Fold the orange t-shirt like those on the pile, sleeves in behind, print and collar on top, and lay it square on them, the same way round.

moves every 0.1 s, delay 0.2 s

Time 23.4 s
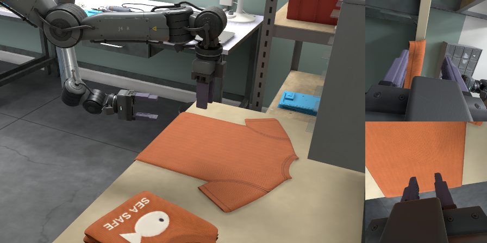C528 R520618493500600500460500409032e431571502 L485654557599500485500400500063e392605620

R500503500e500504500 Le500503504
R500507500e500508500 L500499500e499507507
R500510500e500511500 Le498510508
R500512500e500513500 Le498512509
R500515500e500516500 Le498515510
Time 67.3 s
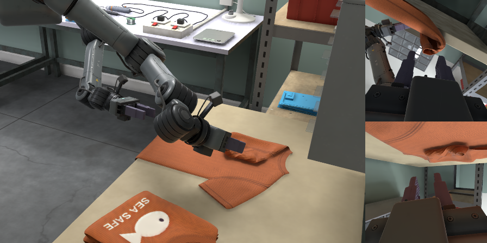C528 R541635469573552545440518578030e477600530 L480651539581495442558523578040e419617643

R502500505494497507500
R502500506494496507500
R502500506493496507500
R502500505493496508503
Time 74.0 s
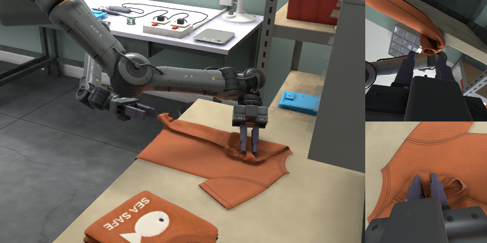C528 R552650485495564424400500507020e471601496 L480651539581495442558523578040e419617643

hold
R500500500500500500496
hold
R500500500500500500495
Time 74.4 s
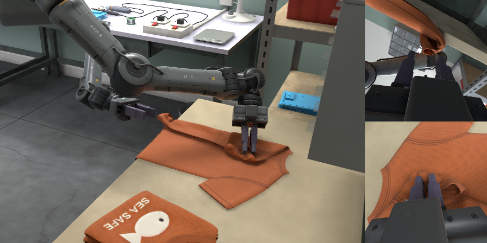C528 R552650485495564424400500507012e471601496 L480651539581495442558523578040e419617643

hold
hold
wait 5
R500499499503500500500
R500497498505501499500
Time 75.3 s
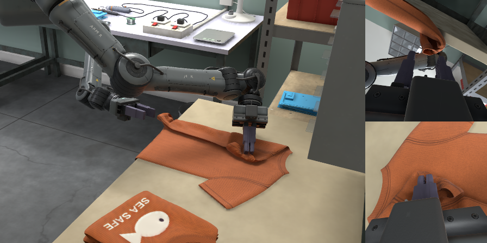C528 R552650485495564424400500507003e471601496 L480651539581495442558523578040e419617643

R500497497506501499500
R500496498507501499500
R499495498508502499500
R499495498509502499500
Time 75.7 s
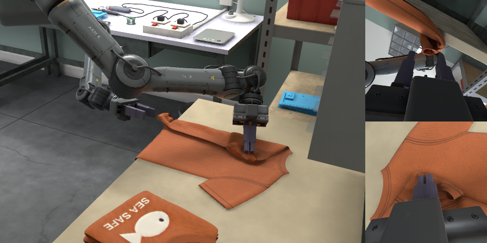C528 R552649484495569428400500508003e470601495 L480651539581495442558523578040e419617643

R500495498510502499500
R500494498511502499500
R500493499512502499500
R501493501512502499500
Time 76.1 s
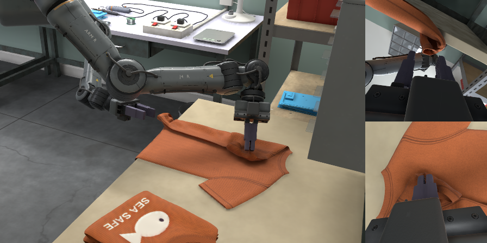C528 R552647483494579438401501511003e468604494 L480651539581495442558523578040e419617643

R501493501512503499500
R501491501513503498500
R501491502514503497500
R501491503514504498500
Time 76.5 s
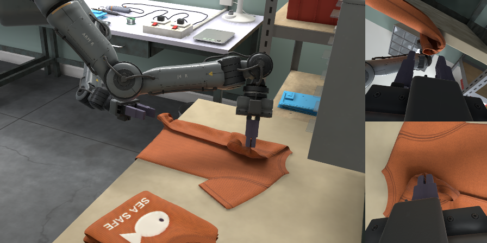C528 R552644483493589455401500515003e467606496 L480651539581495442558523578040e419617643

R502491505514504497500
R503490506514504496500
R503489507514505497500
R504489508514505497500
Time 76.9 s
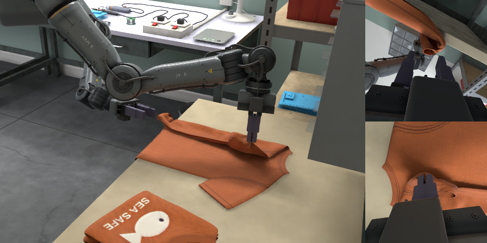C528 R553640484496597476402501520003e467607501 L480651539581495442558523578040e419617643

R505489509514505496500
R505489510514504496500
R505489511514504496500
R505488511514505497500
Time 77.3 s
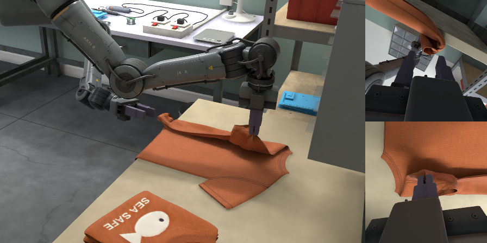C528 R555635488501600498404501527003e470606506 L480651539581495442558523578040e419617643

R505488511513505497500
R505487512512505496500
R506487513511506495500
R507487514511506495500
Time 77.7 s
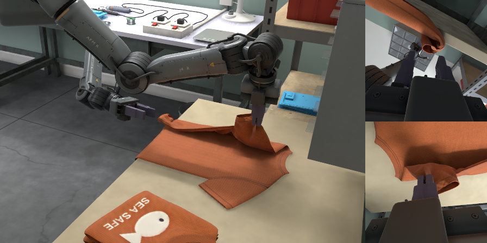C528 R557629493507598519406500534003e473604512 L480651539581495442558523578040e419617643

R507487515510505496500
R507488517509505496500
R508490517508505496500
R508493517508504497500
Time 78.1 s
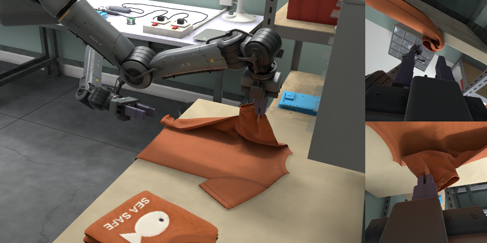C528 R560624499516593534409500542003e475603518 L480651539581495442558523578040e419617643

R508495518506502497500
R509495519505501498500
R509496519504500498500
R508498517503500498500
